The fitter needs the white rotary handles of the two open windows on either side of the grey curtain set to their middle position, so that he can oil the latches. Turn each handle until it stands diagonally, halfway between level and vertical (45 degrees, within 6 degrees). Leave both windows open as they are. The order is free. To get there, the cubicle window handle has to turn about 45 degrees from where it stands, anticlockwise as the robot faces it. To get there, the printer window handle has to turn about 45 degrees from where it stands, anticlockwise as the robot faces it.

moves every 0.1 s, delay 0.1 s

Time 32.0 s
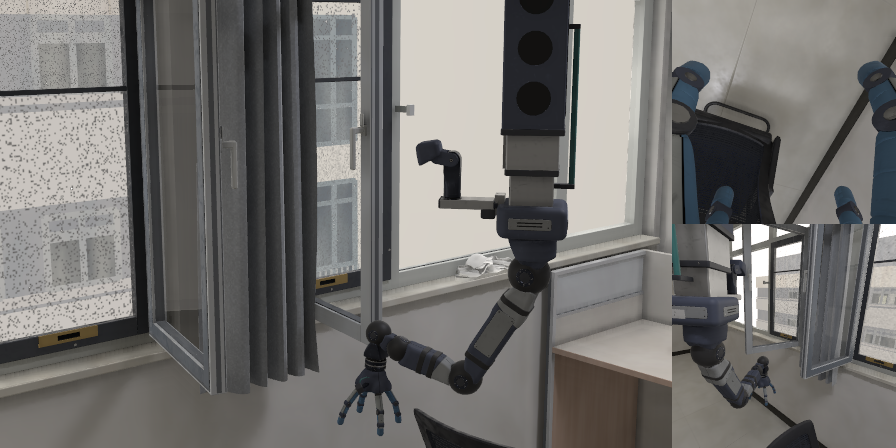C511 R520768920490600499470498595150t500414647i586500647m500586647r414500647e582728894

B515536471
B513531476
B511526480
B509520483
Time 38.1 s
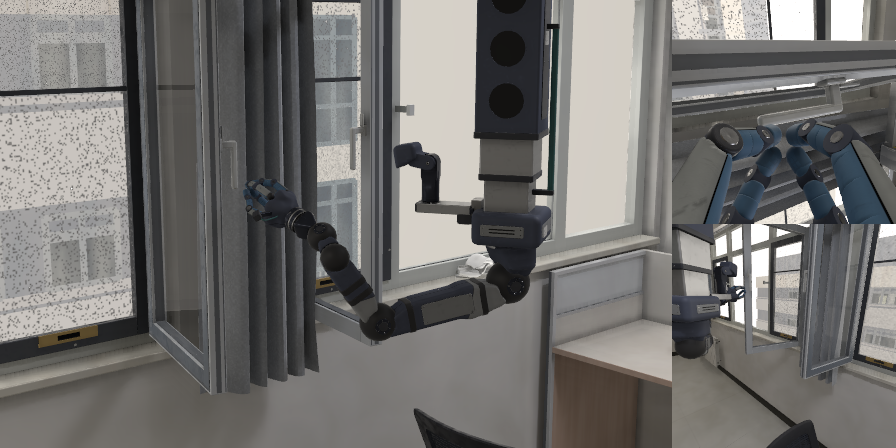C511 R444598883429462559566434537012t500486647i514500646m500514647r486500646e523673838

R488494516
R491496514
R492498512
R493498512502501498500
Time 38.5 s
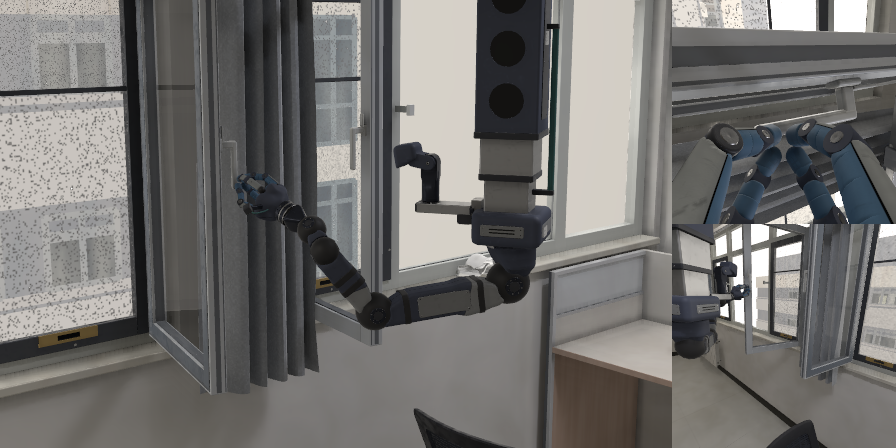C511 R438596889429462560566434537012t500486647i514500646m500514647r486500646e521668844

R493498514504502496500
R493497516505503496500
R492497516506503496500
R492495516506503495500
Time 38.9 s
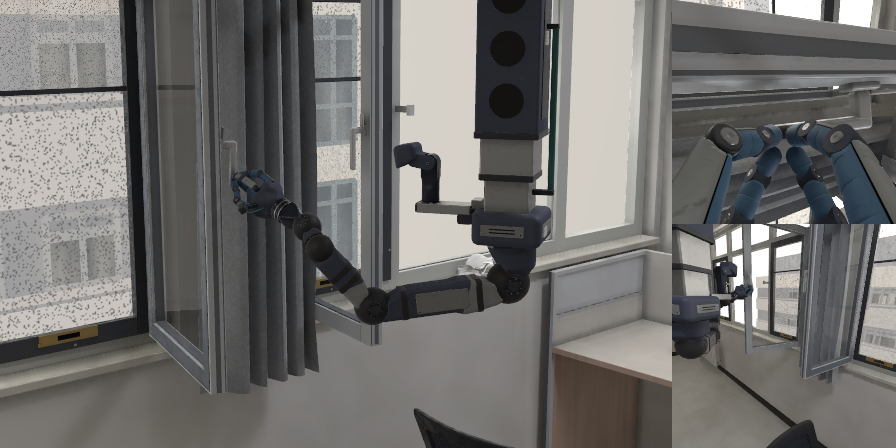C511 R435595894429462560564429531012t500486647i514500646m500514647r486500646e520666848

R493494515505503495500
R494492515506503495500
R494491514506503495500
R495491514506503495500i501501501
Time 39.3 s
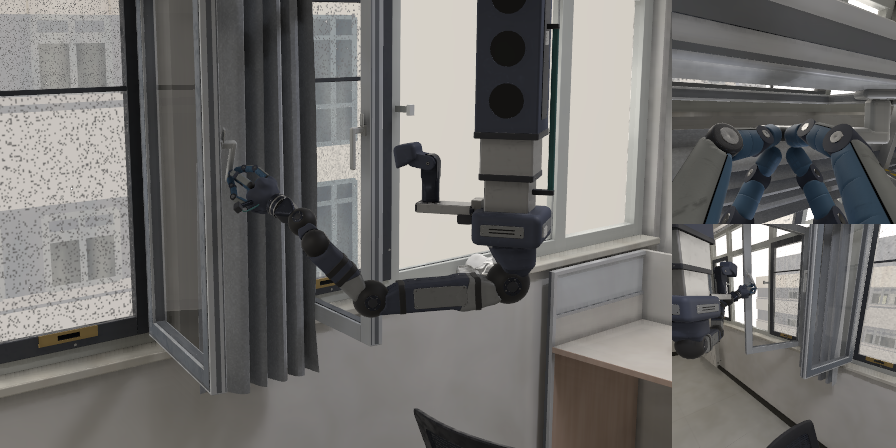C511 R432592900429462559559423522012t500486647i513499646m500514647r486500646e519663852

R497491511505503496500
R498493509504503496500
R498494507503502497500i502503502
R499496505i503504503
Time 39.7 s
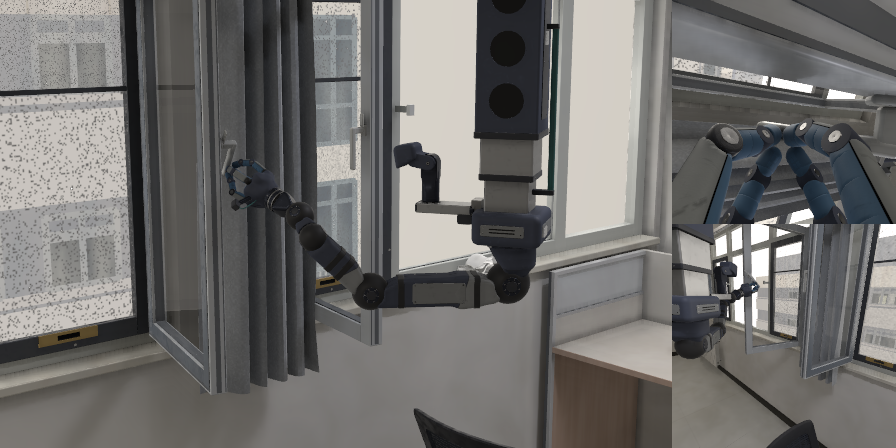C511 R431590904429463560555418514012t500486647i512498645m500514647r486500646e519659855

R500497503501501500500
Ri503504502
R500498501
Ri504505502
R506500497
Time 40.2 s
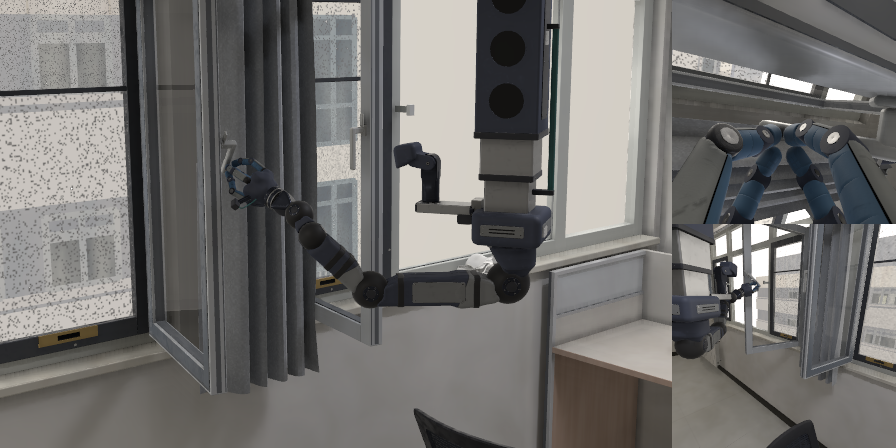C511 R431589905429462560555417513012t500486647i512498647m500514647r486500646e519658856

R515503493500502501500
R525508494500504502500i503504501
R534511500499506503500i499499499
R541513510498508504500i498497498
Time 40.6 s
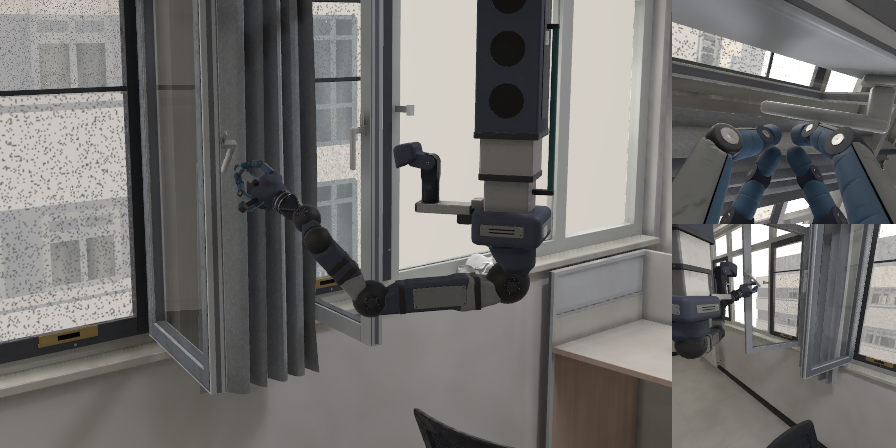C511 R439591903432461562557418511012t500486647i516503648m500514647r486500646e519663854

R546513520497510504500
R547513527497511505500
R546512531497512506500
R545510533498513506500
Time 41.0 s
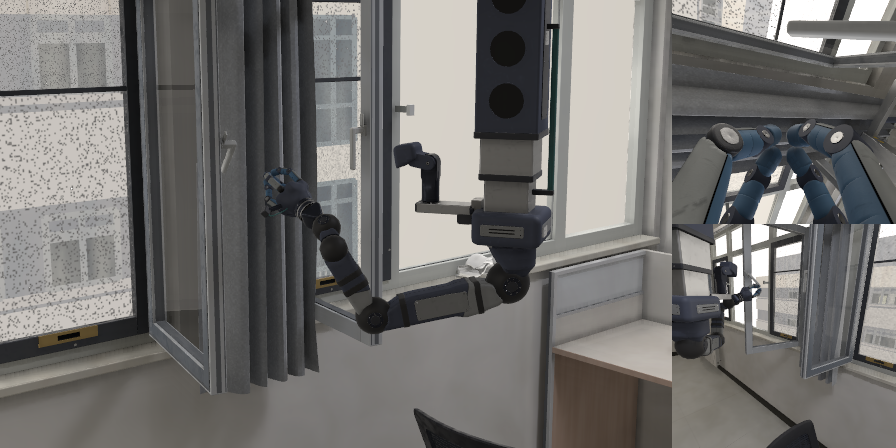C511 R458597912443460572563422506012t500486647i514500646m500514647r486500646e521674853

R544508534498513505500
R544506535497513505500
R544504535498513505500
R544503535498512505500
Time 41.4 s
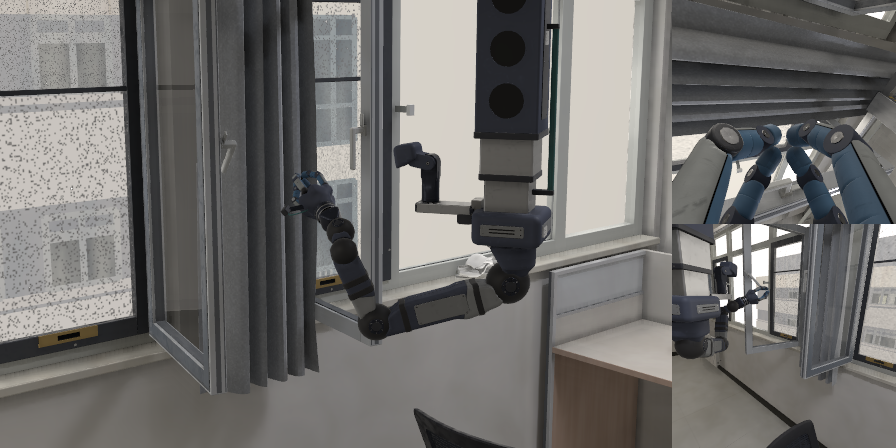C511 R477599927461459582569428497012t500486647i514500646m500514647r486500646e523679859

R544504534497512505500
R544505533497511504500
R545506533497511504500
R542506530497510504500
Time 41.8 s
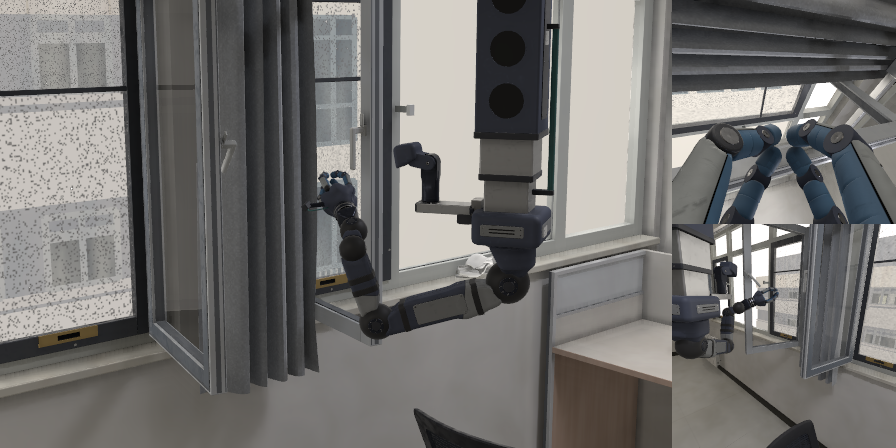C511 R496601942477460589572431488012t500486647i514500646m500514647r486500646e524681867

R536505526497509503500
R529504520498507502500
R522503515499506502500
R512502509
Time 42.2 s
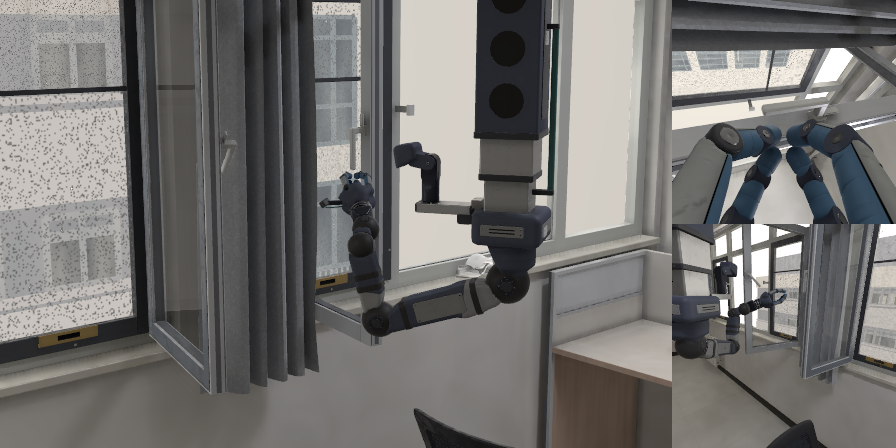C511 R511604953489462592573434481012t500486647i514500646m500514647r486500646e525682876

hold
R501500500
hold
R500500500
R500495508
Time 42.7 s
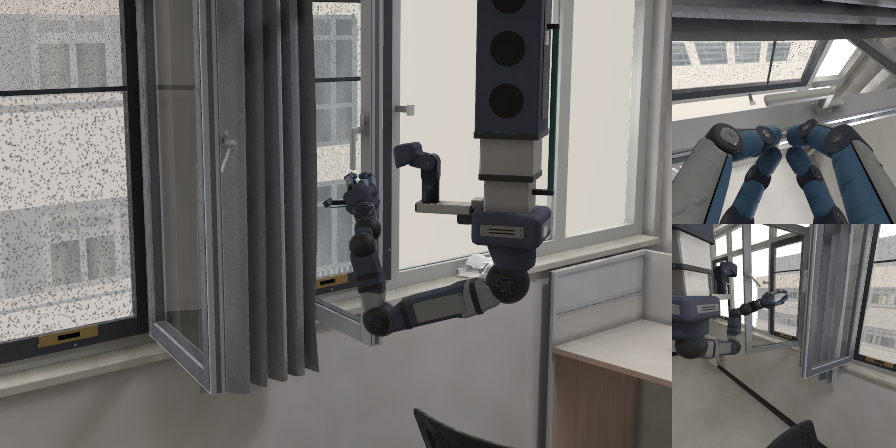C511 R513604954491462592573434480012t500486647i514500646m500514647r486500646e526683877

R502490517
R502486526
R500485531499499500500
R497487530
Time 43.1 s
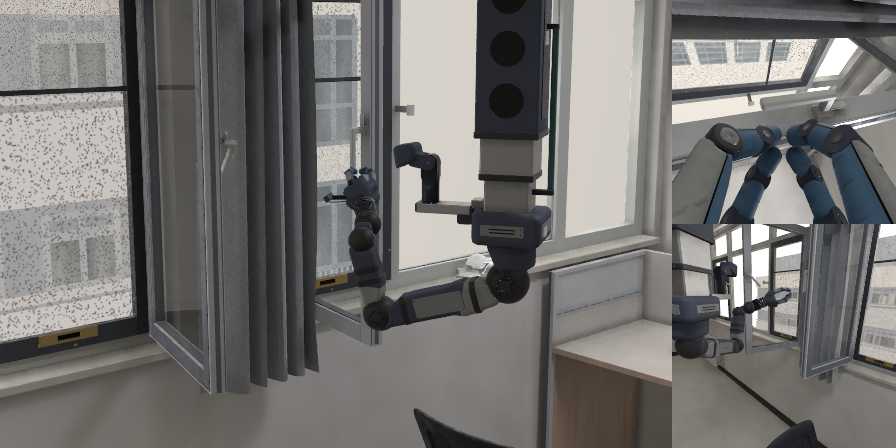C511 R513600961492462592573434480012t500486647i514500646m500514647r486500646e526679883

R496490525500498500500
R495494520
R495496517
R495498514500500501500
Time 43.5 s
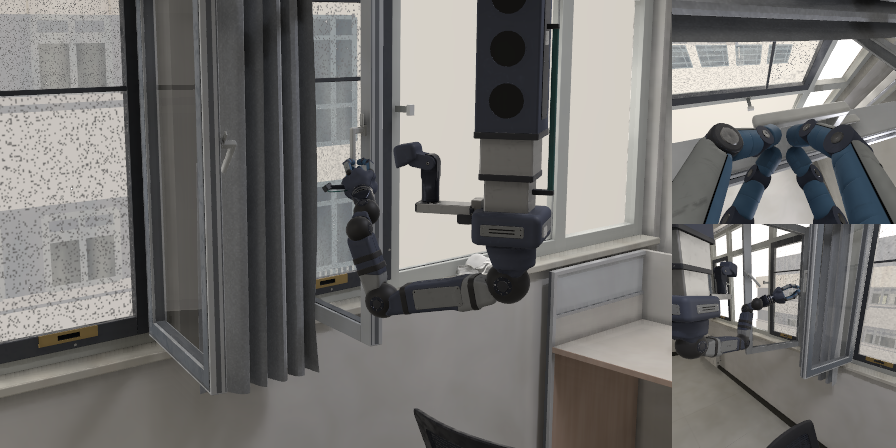C511 R512596972490463592573434481012t500486647i514500646m500514647r486500646e528674892

R495499512
R494499512500498503500
R493498513500497505500
R492496515499497506500
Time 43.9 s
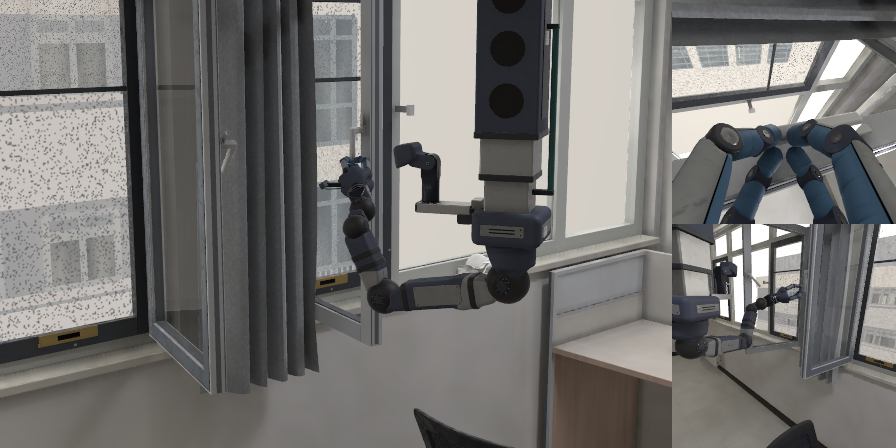C511 R509595977490463592575436482012t500486647i514500646m500514647r487501646e529672895

R493496515499497507500r499499501
R493495514500497507500
R493494514500497507500
R492493514500497507500
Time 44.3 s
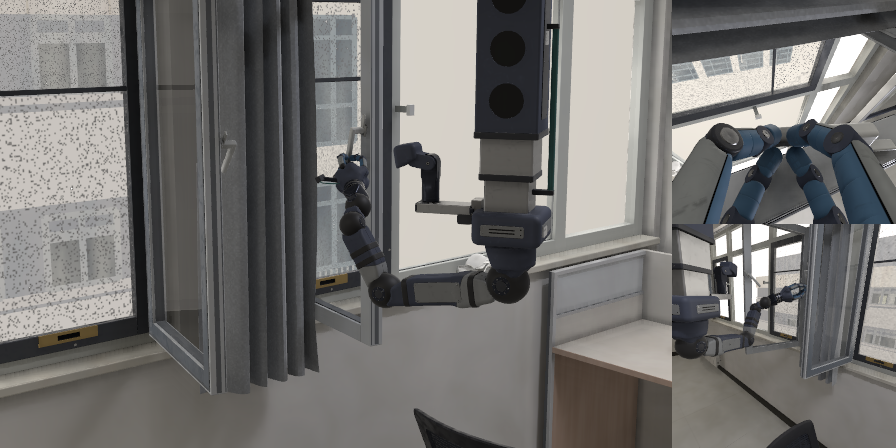C511 R506594983490463592582444486012t500486647i514500646m500514647r486500646e530669898

R492492513499496507500r500499501
R493492511499496507500r501500500
R495491509499497507500
R496493507500498505500
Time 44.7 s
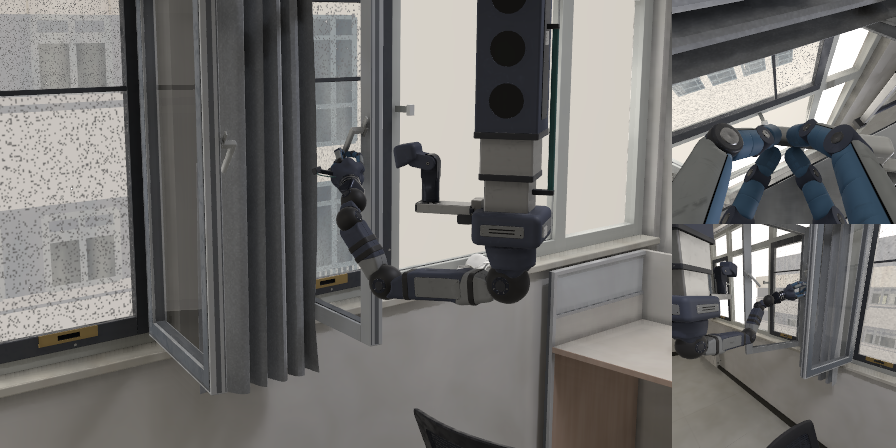C511 R503591988490463592588453490011t500486647i514500646m499513646r486500647e531664901

R497494505500498504500m503502501
R498496503
Rm504503502
hold
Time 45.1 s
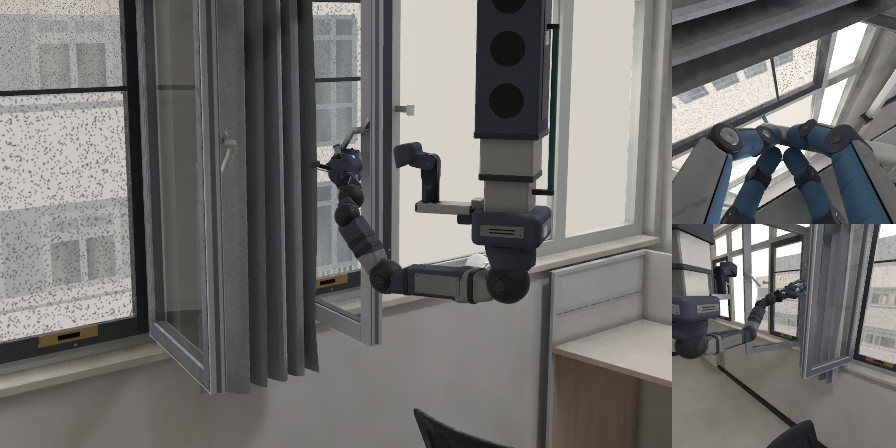C511 R502589990490463592591459493010t500486647i514500646m498512646r486500647e531661902

Rm505504502
R500499500t500499500i501500500m505505502r499500500
R500501493t500496500i504500500m505509502r496500500
R501505484t500493500i508500500m505514502r492500500
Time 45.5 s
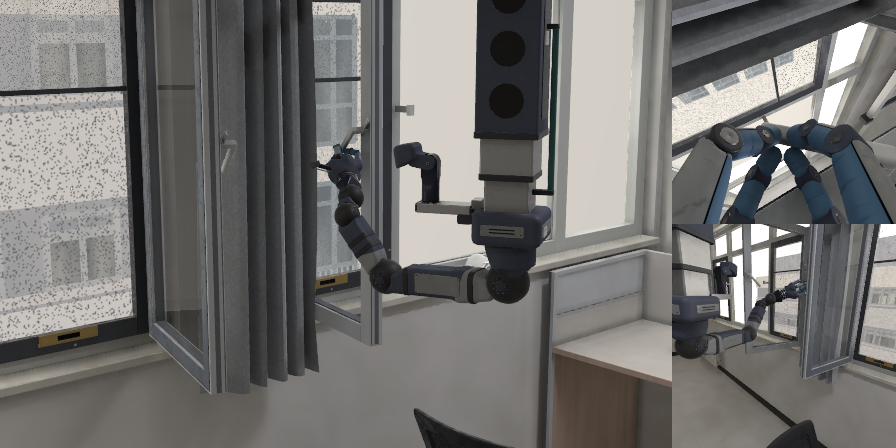C511 R502589990490463592591458493012t500485647i514500646m499513646r486500647e531661902

R501511474t500490500i511500501m502515501r489500500
R501514467t500489500i512500501m498510500r488500500
R500515462t500489500i512500500m497508499r488500500
R500516459t500489500i512500500m498508499r488500500
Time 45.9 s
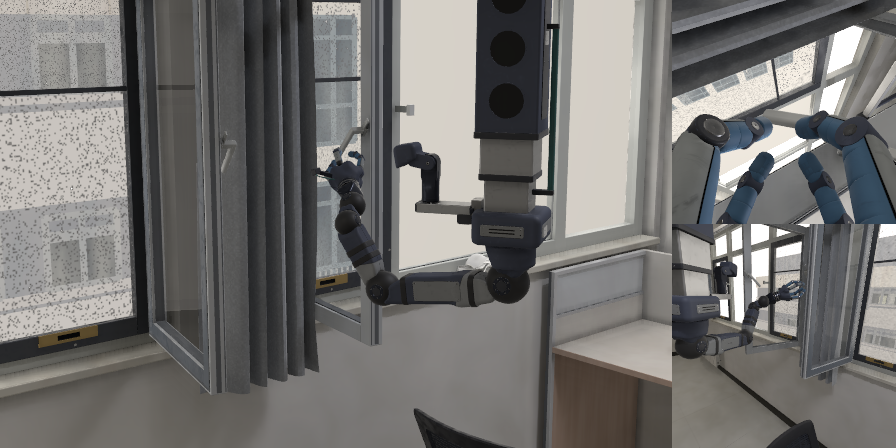C511 R502593978490463592591458493039t500474647i526500647m502528648r475500647e529667896

R499516457t500489500i512500500m499510499r488500500
R498516456t500489500i512500500m500512500r488500500
R497515460t500489500i512500500m500512500r488500500
R498514465t500489500i512500500m500512500r488500500
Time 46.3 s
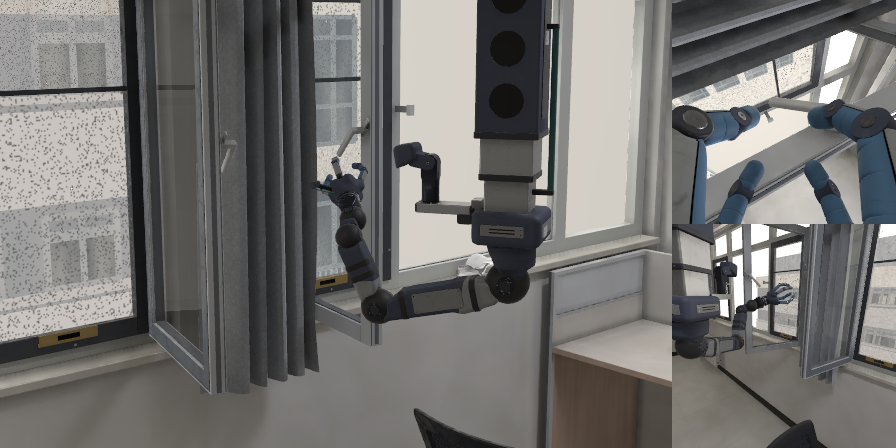C511 R502600960489463592591458493063t500460647i539500647m500540647r461500647e525675882

R498511472t500488500i512500500m500512500r488500500
R498507478t500488500i512500500m500512500r488500500
R499504488t500488500i512500500m500512500r488500500
Rt500489500i512500500m500512500r488500500
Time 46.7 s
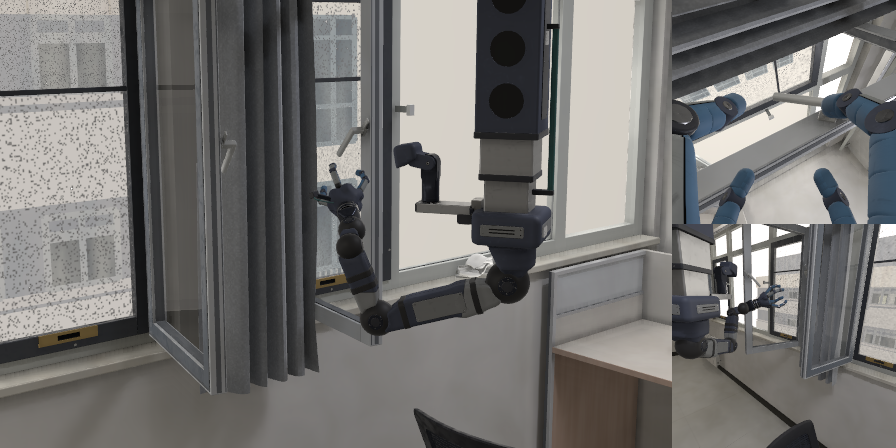C511 R501604949490463592591458493092t500445647i553500647m500553647r447500647e524680872

R500500500t500489500i512500500m500512500r488500500
Rt500489500i512500500m500512500r488500500
Rt500489500i512500500m500512500r488500500
Rt500489499i512500499m500512499r488500499
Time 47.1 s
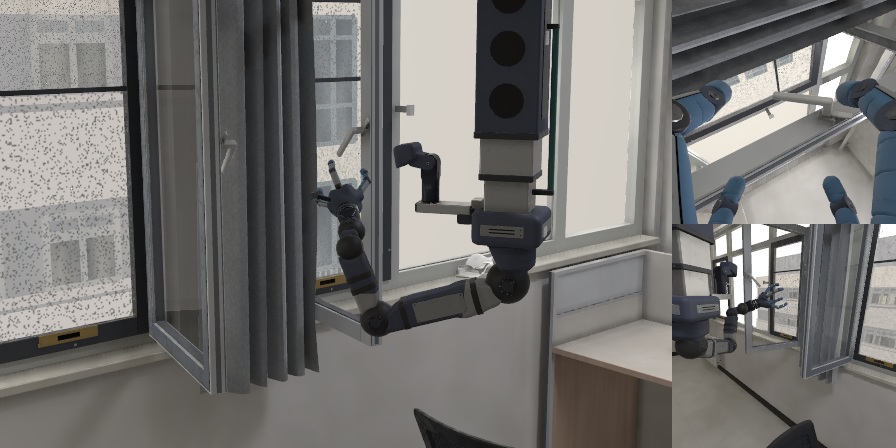C511 R502604949490463592591458493120t500431647i568500647m500568647r432500647e524681871

Rt500489499i512500499m500512499r488500499
Rt500489500i512500500m500512500r488500500
Rt500494501i509500500m500509500r491500500
Rt500495500r495500500
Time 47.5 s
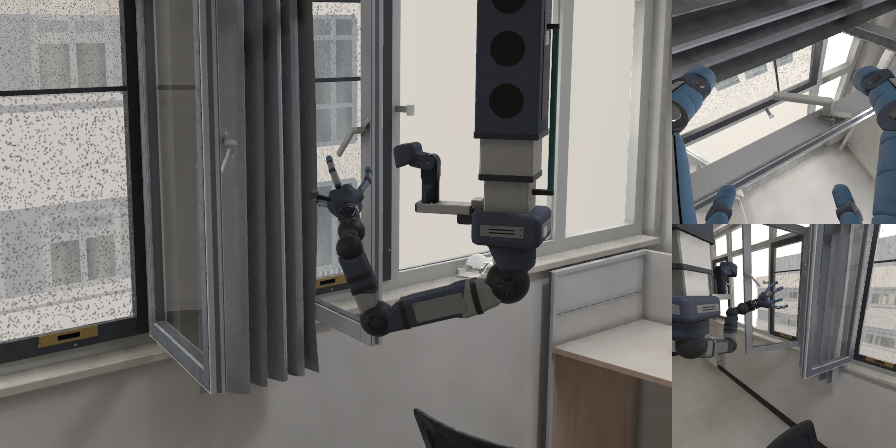C511 R502604949490463592591458493150t500417647i584500647m500584646r417500647e524681871

hold
hold
hold
hold
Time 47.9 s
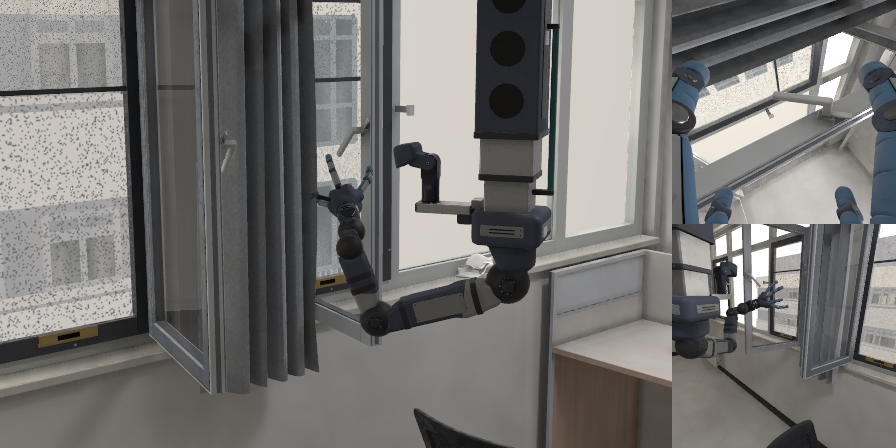C511 R502604949490463592591458493150t500414647i586500647m500586646r414500646e524681871

hold
hold
hold
hold
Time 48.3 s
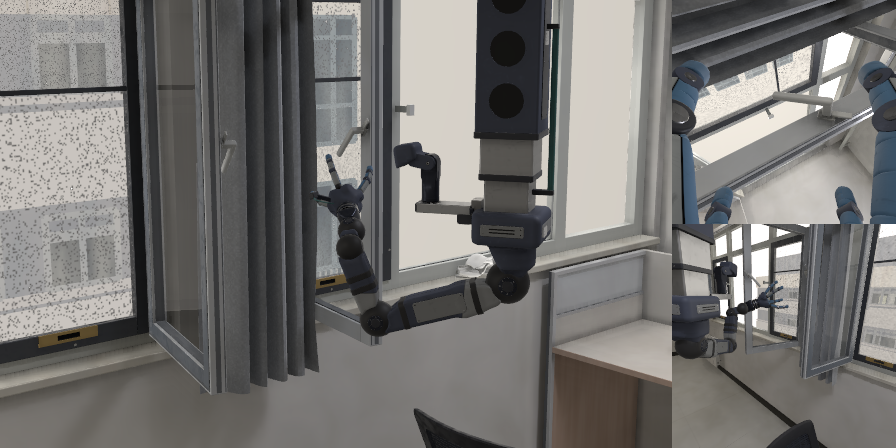C511 R502604949490463592591458493150t500414647i586500647m500586646r414500646e524681871

hold
hold
hold
hold
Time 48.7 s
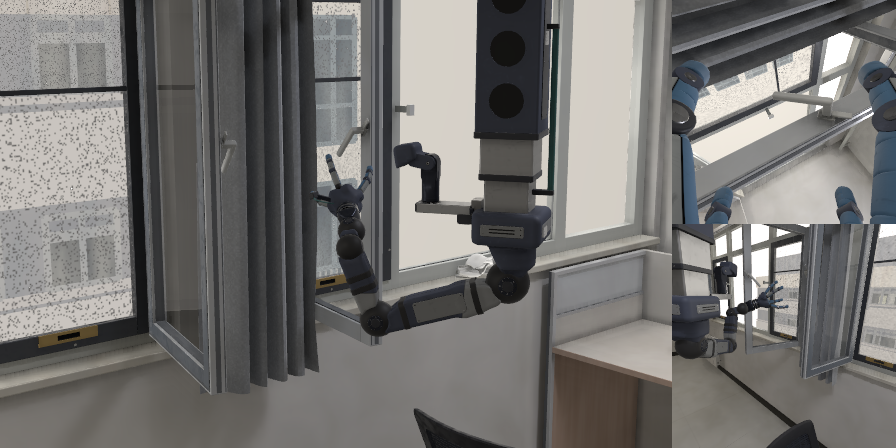C511 R502604949490463592591458493150t500414647i586500647m500586646r414500646e524681871

done
